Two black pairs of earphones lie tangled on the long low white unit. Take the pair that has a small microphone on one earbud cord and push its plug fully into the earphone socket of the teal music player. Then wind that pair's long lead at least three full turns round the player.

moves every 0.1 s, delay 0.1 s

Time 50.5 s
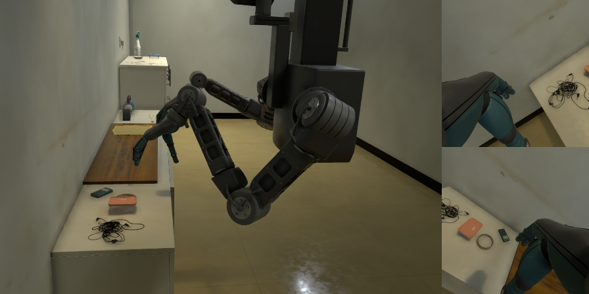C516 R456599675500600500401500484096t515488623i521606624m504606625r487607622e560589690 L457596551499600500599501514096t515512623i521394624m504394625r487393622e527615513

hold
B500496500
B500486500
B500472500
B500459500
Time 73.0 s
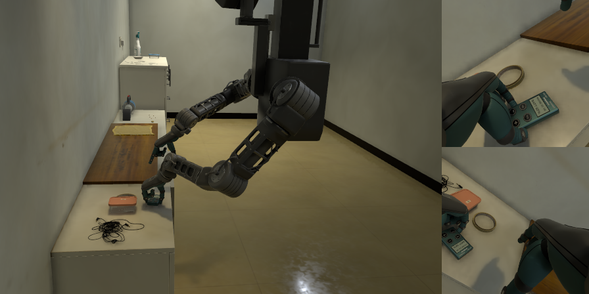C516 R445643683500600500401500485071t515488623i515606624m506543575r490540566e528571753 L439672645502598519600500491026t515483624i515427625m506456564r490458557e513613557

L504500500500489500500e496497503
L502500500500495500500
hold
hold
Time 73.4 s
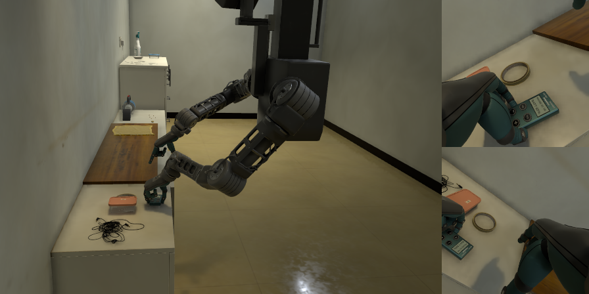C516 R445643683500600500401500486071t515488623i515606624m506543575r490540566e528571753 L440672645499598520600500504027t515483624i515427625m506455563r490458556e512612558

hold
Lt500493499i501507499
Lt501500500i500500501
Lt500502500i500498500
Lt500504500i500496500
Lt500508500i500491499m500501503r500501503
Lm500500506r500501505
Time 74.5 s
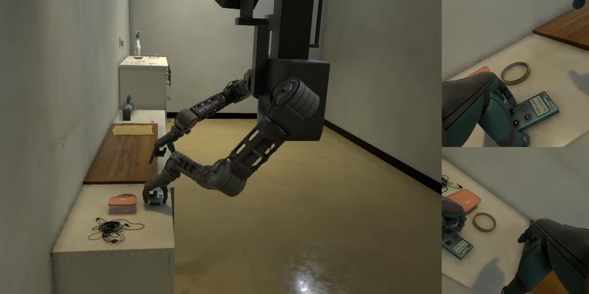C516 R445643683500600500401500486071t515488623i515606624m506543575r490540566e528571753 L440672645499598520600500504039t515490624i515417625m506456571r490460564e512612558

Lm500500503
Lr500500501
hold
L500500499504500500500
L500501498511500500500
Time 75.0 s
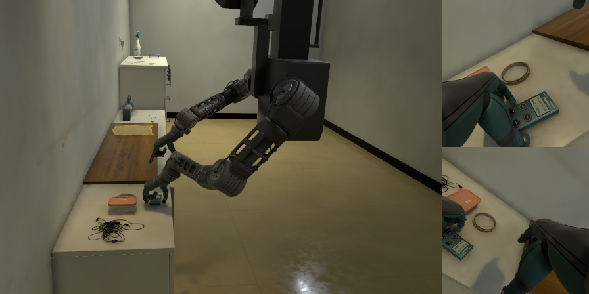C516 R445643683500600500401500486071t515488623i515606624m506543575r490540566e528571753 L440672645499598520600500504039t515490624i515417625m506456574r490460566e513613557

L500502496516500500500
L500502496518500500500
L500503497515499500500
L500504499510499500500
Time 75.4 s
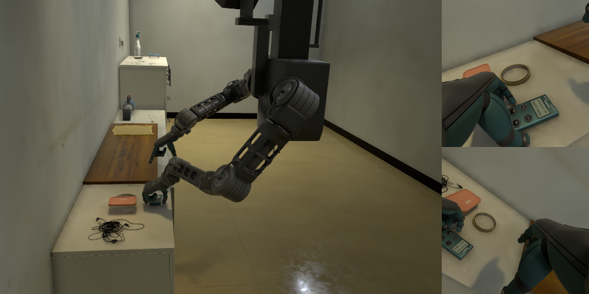C516 R445643683500600500401500485071t515488623i515606624m506543575r490540566e528571753 L440672644499591541600500504039t515490624i515417625m506456574r490460566e518616550

L501504500505500500500
hold
Li500499500
hold
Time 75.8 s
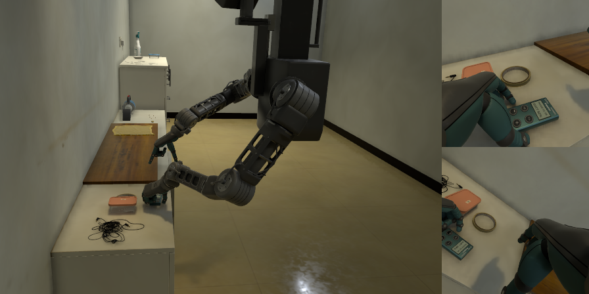C516 R445643683500600500401500485071t515488623i515606624m506543575r490540566e528571753 L440672644498588547600500504039t515490624i515417625m506456574r490460566e519617548

hold
L501502500i500499501
L501501500
hold
Li500499500
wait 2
Lt500495500i500503499
hold
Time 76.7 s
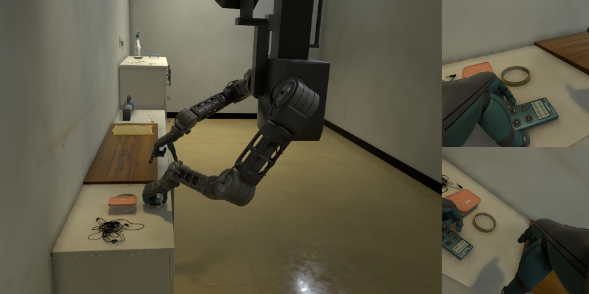C516 R445643683500600500401500486071t515488623i515606624m506543575r490540566e528571753 L440672644498588547600500504039t515490624i515417626m506456574r490460566e519617548

Lt500495500i500505500
Lt500496500i500505500
Lt500496500i500505500
Li500505500
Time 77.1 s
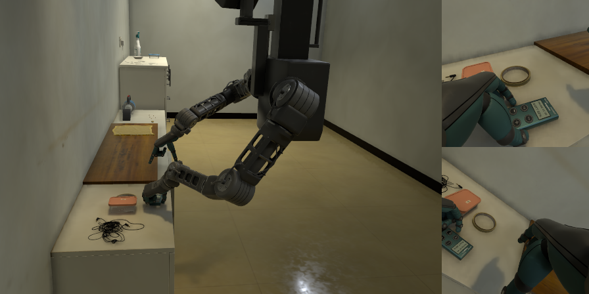C516 R445643683500600500401500486071t515488623i515606624m506543575r490540566e528571753 L440672644498588547600500504032t515485624i515420625m506456574r490460566e519617548

Lt500496500i500505500
hold
Lt500501500i500501500
Lt500492499i500509499m500500499r500500499
Lt501482496i502518496m500500497r500500497
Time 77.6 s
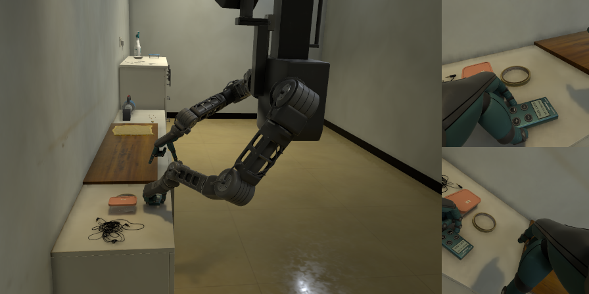C516 R445643683500600500401500486071t515488623i515606624m506543575r490540566e528571753 L440672644498588547600500504028t515482624i515424625m506456574r490460566e519617548

Lt502474494i503525494
Lm500500497r500500497
Lt502474493i502526493m500500497r500500497
Lt502475494m500500497
Lm500500497r500500497
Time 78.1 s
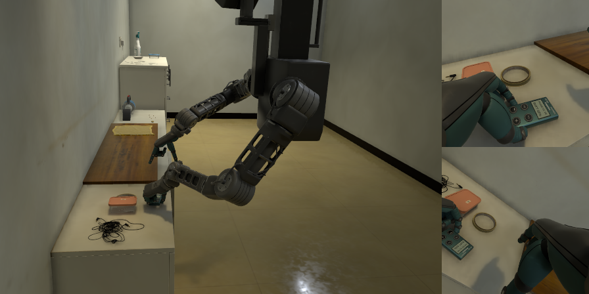C516 R445643683500600500401500486071t515488623i515606624m506543575r490540566e528571753 L440672644498588547600500504025t515480624i515425625m506456570r490460561e519617548

hold
Rt501515501i500489501 L501494499t502474493m500500497r500499497
Rt501516500i500489502 L501480499e494496493
Rt500514497i500487500 L499460500t502478495i504522495m500500497r500499498e490492490
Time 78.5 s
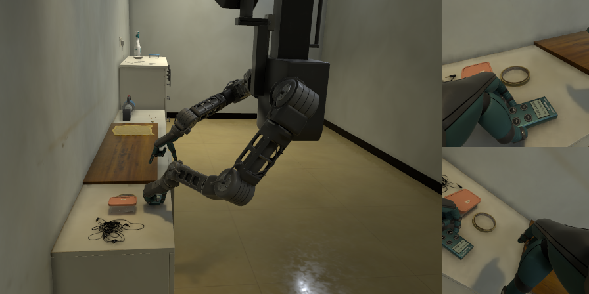C516 R445643683500600500401500486060t515496624i515599625m506543575r490540566e528571753 L441671644498588547600500504025t515481624i514426625m506456566r490459558e518616547

Rt500510492i500487490 L498444500t501486498i503514498m500500497r500499498e488490489
Rt500512484i500488487 L498441492500500499500t501483497i503516497m500499498e489490484
Ri501489484 L500448475500499497500t501481496i502519496r500499499e492490473
R499502492500498499500t500511490i501490490 L503461457500498495500t501478495i502522495m500499499r500499499e498490463
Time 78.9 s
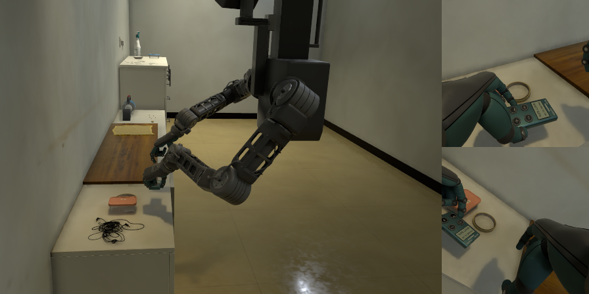C516 R445643683500600500401500486034t516513613i515581615m506543575r490540566e528571753 L440649642499588547600499505026t515481624i515425625m506456563r490458556e514612540

R496505479500496499500t501510496i501490495 L503472444500498494500t502475494i503524494e505490455
R491509463500493500500t501510499i501490499 L503481437500498493500t502474493i503526493r500499500e510489452
R486512449500490500500t500500499i500499500 L502484435501498493500e513487451
R484514441500488500500t500503498i500496498m500500498r500500498 L502485436501497493500e515484453
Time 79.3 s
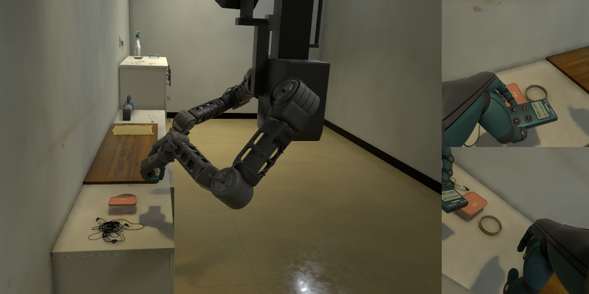C516 R443646673500600500402500478017t517525606i517569608m506543575r490540566e524587745 L442638619505588547599490508025t515481624i515426625m506455562r490457555e518608521

R483514439500488500500t501504500i501496500m500501500r500501500 L503486436500497493500e516482455
R483514440500488500500t501500500i501495499m500500499 L503489436500498492500
R484514441499488500500t501505499i502490498m500500497r500500498 L503496436501498492500
R484514441499487500500t500501500i500500501m500500501r500499501 L503500435501497493500
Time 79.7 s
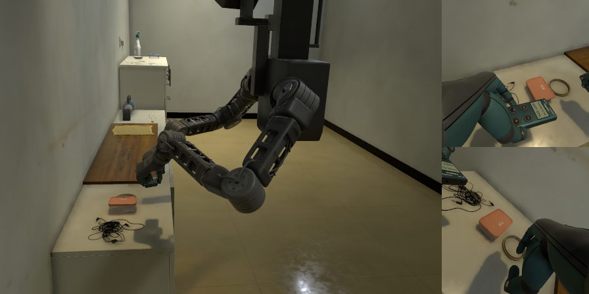C516 R437651651501600500407501463013t517527606i518566607m506544574r490541566e516601732 L444633595511587548598482511025t515480624i514426625m506455562r490457556e524602507

R484514441500487500500t500505499i500496499m501500500r500500499 L504504435500497493500
R484514440500488500500t500500501i499504502m500500502r500500502 L503504442500498493500
R484514440500488500500t500500501r500500501 L502505453500498494500
R484514441499488501500 L500504469
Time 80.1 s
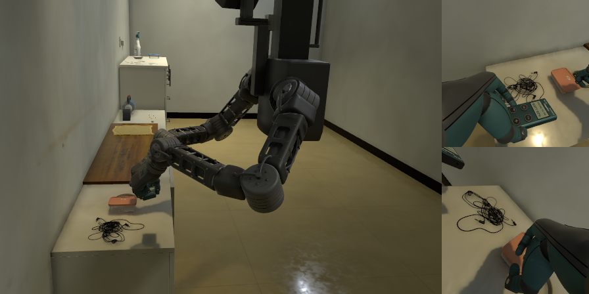C516 R430658622501600500416501445009t517530606i518563607m506543573r490540566e502611707 L447634567519585550594471515025t515480624i514426625m506455562r490457556e536593491

R483513442499488501500 L500502487
R486512448500489500500 L500501498500500499500
R488510457500491500500
R492507472499494500500 L500500501
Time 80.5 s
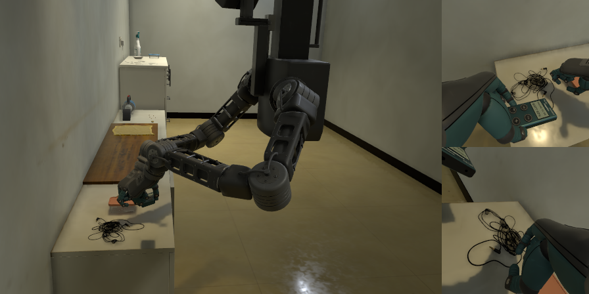C516 R424663599501600501427501432010t517529606i518565608m506543574r490540566e493611688 L447635561520584550594468516025t515480624i514426625m506455562r490457556e537592490

R497503488
hold
hold
hold
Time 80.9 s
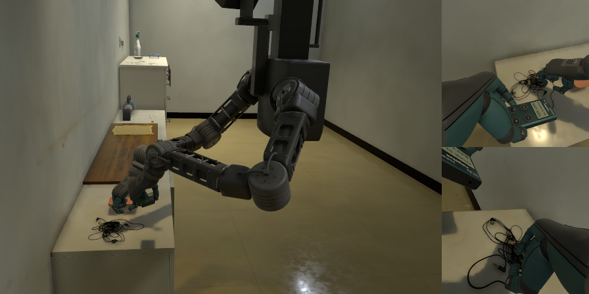C516 R423664594501600500429500429010t517529606i518565608m506543574r490540566e492610685 L447635561520584550594468516025t515480624i514426625m506455562r490457556e537592490

hold
Lt501475493
R500500499 L499500499
hold
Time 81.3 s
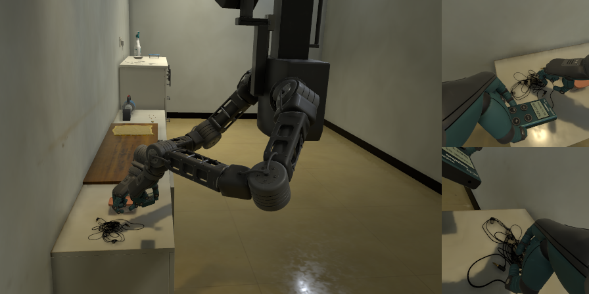C516 R423664594500600500429500429010t517529606i518565608m506543574r490540566e492610685 L447635561520584550594468516025t515480624i514426625m506455562r490457556e537592490

hold
R499500500
hold
R500502500t500502500i500499500
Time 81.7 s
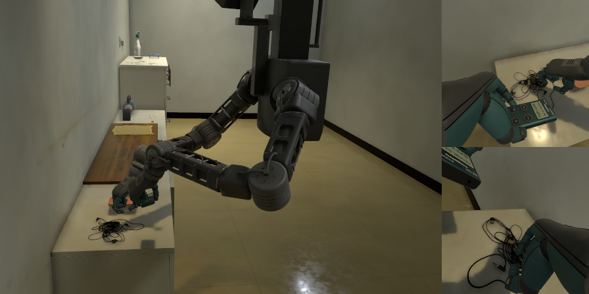C516 R423664594500600500429500429010t517529606i518565608m506543574r490540566e492610685 L447635561520584550594468516025t514480624i514426625m506455562r490457556e537592490

R502510499500499500500t500504498i500496498r500500499
R504520498t500503500i500497500r500501500
R503525498500499500500t501504498i501495498m500500499r500500499e502502496
R502524499t500500501i500499501m500500501r500500501
